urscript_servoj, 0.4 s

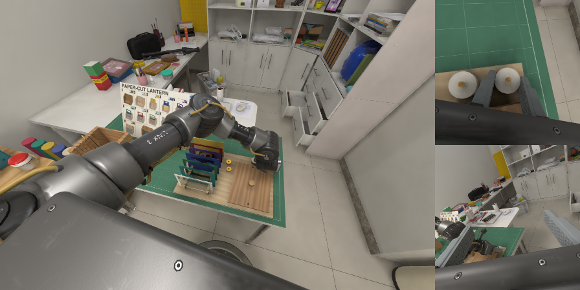R joints -39 57 65 132 -38 16 -88, 413 -438 383, 83 56 -7, 54 -83 -15, 110. L joints 83 -9 -116 77 -51 -36 -23, 587 -90 31, 56 -17 -81, -28 -96 0, 36. Torso joints 705. Base. Head 18 49. Camera 124 24 643, 62 20 -76, 31 -95 0
servoj([-0.6746, 0.9970, 1.1329, 2.3074, -0.6601, 0.2854, -1.5406]) # right
rq_move(0) # right
servoj([1.4417, -0.1594, -2.0184, 1.3457, -0.8869, -0.6218, -0.4095]) # left
rq_move(170) # left
set_torso([0.705])
set_base([0.000, 0.000, 0.0000])
set_head([0.3173, 0.8606])

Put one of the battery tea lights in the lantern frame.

servoj([-0.6743, 0.9973, 1.1293, 2.3061, -0.6587, 0.2848, -1.5430]) # right
servoj([1.5611, -0.1389, -1.9368, 1.4506, -1.0201, -0.5716, -0.3162]) # left
rq_move(186) # left
set_base([0.000, 0.000, -0.0002])
set_head([0.3160, 0.8610])
